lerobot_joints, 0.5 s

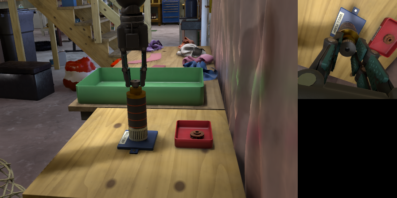R joints 155 11 13 99 -17 -60 107, 735 -196 198, 0 0 -100, 100 0 0, 27. Torso joints 405. Base. Camera 773 -1020 418, 0 95 -33, 100 -1 -4
{"j1.pos": 155.1, "j2.pos": 10.7, "j3.pos": 13.1, "j4.pos": 99.0, "j5.pos": -17.5, "j6.pos": -59.6, "j7.pos": 106.7, "grip.pos": 24, "t1.pos": 404.7, "forward.pos": 0.0, "left.pos": 0.0, "turn_left.pos": 0.0}

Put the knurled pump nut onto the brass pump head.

{"j1.pos": 156.5, "j2.pos": -2.9, "j3.pos": 0.5, "j4.pos": 98.9, "j5.pos": 2.4, "j6.pos": -57.6, "j7.pos": 150.8, "grip.pos": 0, "t1.pos": 404.8, "forward.pos": 0.0, "left.pos": 0.0, "turn_left.pos": 0.0}
